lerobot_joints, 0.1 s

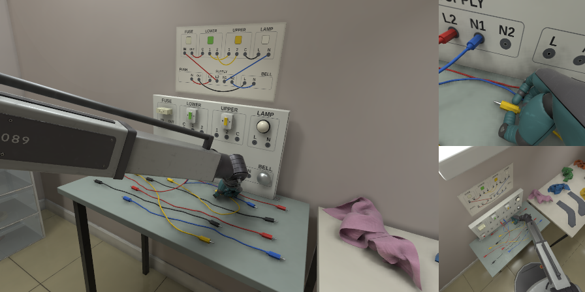R joints 9 72 203 42 -53 -30, 766 22 776, -15 44 -88, 98 19 -7, 0, tips 18 34 104, 19 61 103, 7 36 87, -9 31 78, -18 32 70. Torso joints 667. Base. Camera 239 -446 1191, 70 65 -29, 70 -71 8
{"j1.pos": 9.0, "j2.pos": 71.7, "j3.pos": 203.0, "j4.pos": 42.3, "j5.pos": -52.8, "j6.pos": -30.4, "grip.pos": 0, "thumb_x.pos": 17.8, "thumb_y.pos": 33.7, "thumb_z.pos": 104.1, "index_x.pos": 18.6, "index_y.pos": 61.5, "index_z.pos": 102.9, "middle_x.pos": 6.6, "middle_y.pos": 36.5, "middle_z.pos": 86.7, "ring_x.pos": -8.6, "ring_y.pos": 30.8, "ring_z.pos": 78.2, "little_x.pos": -18.4, "little_y.pos": 32.0, "little_z.pos": 70.4, "t1.pos": 667.0, "forward.pos": 0.0, "left.pos": 0.0, "turn_left.pos": 0.0}

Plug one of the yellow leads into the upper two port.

{"j1.pos": 9.0, "j2.pos": 71.5, "j3.pos": 205.0, "j4.pos": 42.2, "j5.pos": -53.1, "j6.pos": -30.0, "grip.pos": 0, "thumb_x.pos": 17.6, "thumb_y.pos": 34.5, "thumb_z.pos": 104.1, "index_x.pos": 18.5, "index_y.pos": 59.3, "index_z.pos": 103.9, "middle_x.pos": 6.0, "middle_y.pos": 36.0, "middle_z.pos": 86.9, "ring_x.pos": -8.9, "ring_y.pos": 31.3, "ring_z.pos": 77.6, "little_x.pos": -17.3, "little_y.pos": 32.4, "little_z.pos": 70.5, "t1.pos": 666.5, "forward.pos": 0.0, "left.pos": 0.1, "turn_left.pos": 0.0}
